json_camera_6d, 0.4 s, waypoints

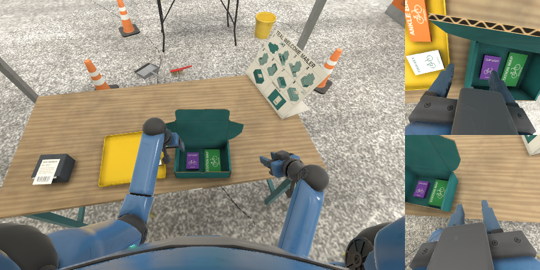R 252 88 759, -23 -14 96, 94 -29 19, 38. L -128 60 871, 15 37 92, 99 -7 -13, 74. Base. Head 0 57. Camera 1681, 0 -54 -84
{"right": {"position": [0.252, 0.088, 0.759], "rotation": [-0.255, -0.947, -0.194, 0.939, -0.291, 0.185], "gripper": 0.038}, "left": {"position": [-0.128, 0.060, 0.871], "rotation": [-0.021, -0.926, 0.377, 0.989, -0.074, -0.128], "gripper": 0.074}, "base": [0.000, 0.000, 0.000], "head": [-0.001, 1.002]}

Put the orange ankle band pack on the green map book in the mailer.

{"right": {"position": [0.253, 0.088, 0.760], "rotation": [-0.255, -0.947, -0.193, 0.939, -0.291, 0.185], "gripper": 0.038}, "left": {"position": [-0.234, 0.044, 0.914], "rotation": [-0.086, -0.885, 0.458, 0.995, -0.102, -0.011], "gripper": 0.070}, "base": [0.000, 0.000, 0.000], "head": [-0.001, 1.001]}
